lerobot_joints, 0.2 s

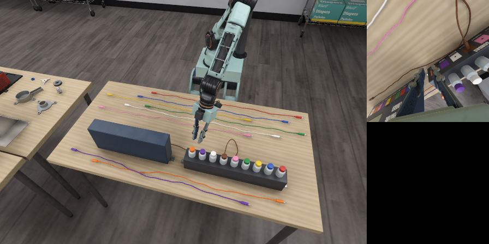R joints -35 35 -36 111 25 26 10, 557 13 103, 27 -12 -96, 42 91 0, 22. Torso joints 331. Base. Camera 1171 133 936, -63 -19 -75, -26 96 -3
{"j1.pos": -34.6, "j2.pos": 34.7, "j3.pos": -35.8, "j4.pos": 111.4, "j5.pos": 25.1, "j6.pos": 26.3, "j7.pos": 10.2, "grip.pos": 16, "t1.pos": 330.9, "forward.pos": 0.0, "left.pos": 0.0, "turn_left.pos": 0.0}

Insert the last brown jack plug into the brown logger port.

{"j1.pos": -31.7, "j2.pos": 35.4, "j3.pos": -39.4, "j4.pos": 111.9, "j5.pos": 27.7, "j6.pos": 27.2, "j7.pos": 10.9, "grip.pos": 16, "t1.pos": 330.3, "forward.pos": 0.2, "left.pos": 0.0, "turn_left.pos": 0.0}
